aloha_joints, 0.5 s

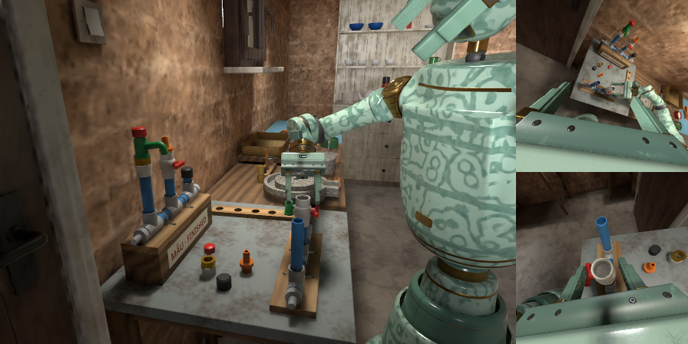R joints 62 44 -59 120 92 -68 -167, 467 -48 939, 22 70 -68, 95 -31 -1, 58. L joints 115 61 -48 110 -109 117 9, 435 237 1285, 48 -48 -73, -32 -87 36, 110. Torso joints 277. Base. Camera 729 627 1242, -21 -93 -31, -98 22 -1
[2.014, 1.060, -0.844, 1.926, -1.903, 2.039, 0.156, 1.00, 1.082, 0.762, -1.031, 2.100, 1.602, -1.195, -2.922, 0.52, 0.277, 0.000, 0.000, 0.000]

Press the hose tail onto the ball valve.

[2.015, 1.059, -0.844, 1.926, -1.904, 2.039, 0.157, 1.00, 1.129, 0.826, -1.005, 2.137, 1.655, -1.225, -2.860, 0.52, 0.277, 0.000, 0.000, 0.000]
